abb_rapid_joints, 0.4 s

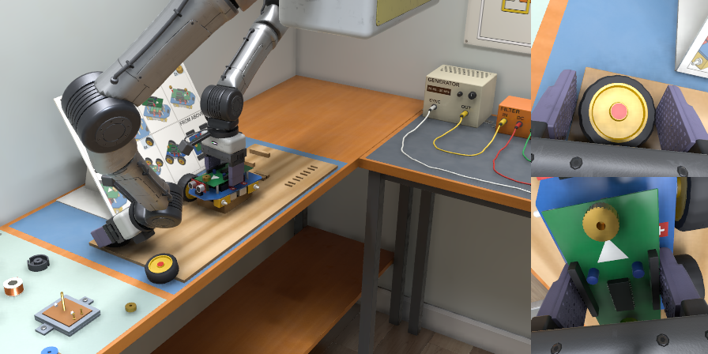R joints 55 13 -116 89 52 -61 -167, 338 -14 927, 0 0 -100, 99 -14 0, 63. L joints 40 36 -114 81 -33 -61 -47, 430 258 884, 83 5 -56, 6 -100 1, 73. Torso joints 639. Base. Camera -602 1199 1672, 51 -74 -44, -83 -56 -1
T_ROB_R: MoveAbsJ [55.3,12.8,-116.1,89.0,51.6,-61.0,-167.1], vmax, fine, tool0;
T_ROB_R: g_MoveTo 62.7;
T_ROB_L: MoveAbsJ [40.1,36.4,-114.4,81.1,-32.8,-60.8,-46.5], vmax, fine, tool0;
T_ROB_L: g_MoveTo 72.7;
Set_torso [639.3];
Set_base [0.0,0.0,0.0];

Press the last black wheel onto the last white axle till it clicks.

T_ROB_R: MoveAbsJ [55.3,12.9,-116.0,88.9,52.0,-60.8,-167.5], vmax, fine, tool0;
T_ROB_R: g_MoveTo 47.7;
T_ROB_L: MoveAbsJ [40.2,36.7,-114.4,81.6,-32.7,-61.0,-46.8], vmax, fine, tool0;
T_ROB_L: g_MoveTo 51.5;
